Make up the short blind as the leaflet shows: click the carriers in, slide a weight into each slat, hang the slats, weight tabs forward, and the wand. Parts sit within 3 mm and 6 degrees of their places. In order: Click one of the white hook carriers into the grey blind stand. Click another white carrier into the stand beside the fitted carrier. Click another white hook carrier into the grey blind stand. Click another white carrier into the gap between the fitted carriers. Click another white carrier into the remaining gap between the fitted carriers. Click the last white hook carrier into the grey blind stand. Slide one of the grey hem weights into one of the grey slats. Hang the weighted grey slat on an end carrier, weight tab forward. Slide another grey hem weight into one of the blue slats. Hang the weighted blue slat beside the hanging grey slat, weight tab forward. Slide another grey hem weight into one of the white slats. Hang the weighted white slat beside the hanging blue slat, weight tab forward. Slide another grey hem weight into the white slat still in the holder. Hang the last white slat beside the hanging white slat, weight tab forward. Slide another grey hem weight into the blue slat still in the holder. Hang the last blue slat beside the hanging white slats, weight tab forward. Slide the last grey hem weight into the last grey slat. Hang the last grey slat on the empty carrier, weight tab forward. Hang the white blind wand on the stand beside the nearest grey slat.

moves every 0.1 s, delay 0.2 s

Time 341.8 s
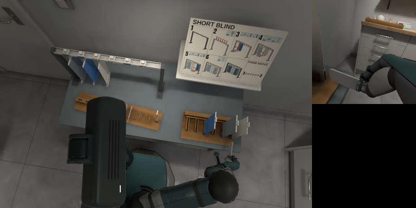C575 R611816256519585549597491478000t516542624i521554625m505553625e558687229

hold
R500499500
R500500501
R501504505
R502508508501499499500
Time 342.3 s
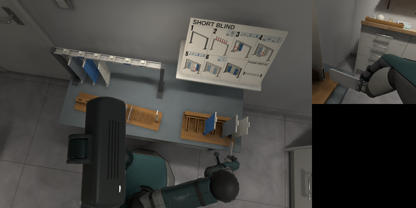C575 R611817256519585549597491477000t516542624i521554625m505553625e559690229

R502508510501499499500
R502504509501499500500
R502501508501499500500
R502500508
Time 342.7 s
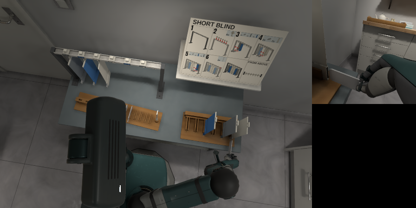C575 R612820259519584550597491479000t516542624i521554625m505553625e561693231

R503500508500499500500
R503500508500499500500
hold
hold
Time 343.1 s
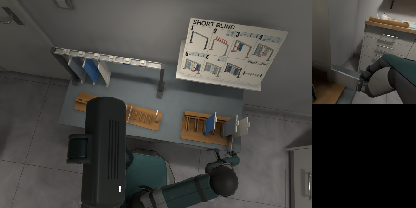C575 R613820263518584551598491480000t516542624i521554625m505553625e560694232

R500500500500500500500
hold
R500500501
R502500507500499500500
R504500513500498500500
R505500516501498500500
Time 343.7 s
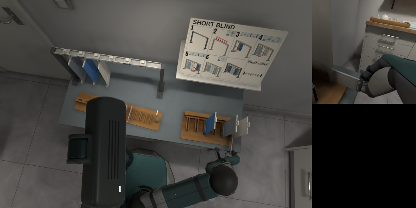C575 R614820264518584551598491481000t516542624i521554625m505553625e560694234

R504500516501498500500
R503500516501498500500t507541474m500482489
R503500517500497500500
R503500516500498500500
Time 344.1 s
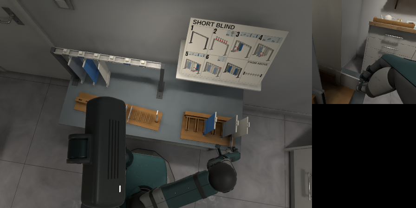C575 R615821270516584552598492483000t516542624i521554625m505553625e560695236

R502500514501498500500
R501499508
hold
hold
